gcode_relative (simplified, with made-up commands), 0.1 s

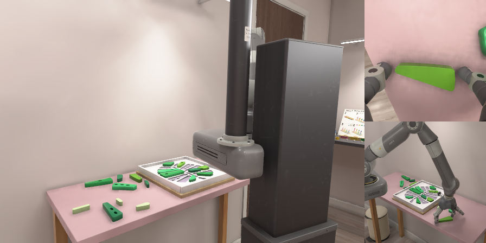R 450 -297 875, 2 17 -99, 100 -8 1, 103, tips 0 -64 176, 30 125 157, 0 62 178, -30 124 157. Base. Camera -535 515 1259, 91 -41 -12, -41 -91 1

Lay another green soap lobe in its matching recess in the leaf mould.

G91 G1 X0.0 Y0.0 Z0.0 A0.0 B0.0 C0.0 S98.3
M100 (thumb) 0.0 4.0 0.1
M100 (index) 0.0 1.1 -1.1
M100 (middle) 0.0 -4.2 0.0
M100 (ring) 0.0 1.0 -1.0
